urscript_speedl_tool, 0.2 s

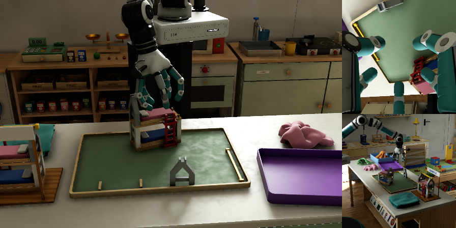R -25 461 1053, 26 96 -9, -25 15 95, 73, tips 0 -44 147, 42 -14 146, 26 36 147, -26 36 147, -42 -14 146. Base. Camera 703, 0 43 90, 100 0 0

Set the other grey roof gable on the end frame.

speedl(in_tool([-0.052, -0.186, 0.044, -0.44, 0.33, -0.74]), a=5)
rq_move(138)
set_thumb([0.000, 0.000, 0.000])
set_index([0.000, 0.000, 0.000])
set_middle([0.000, 0.000, 0.000])
set_ring([0.000, 0.000, 0.000])
set_little([0.000, 0.000, 0.000])
set_base([0.000, 0.000, 0.00])
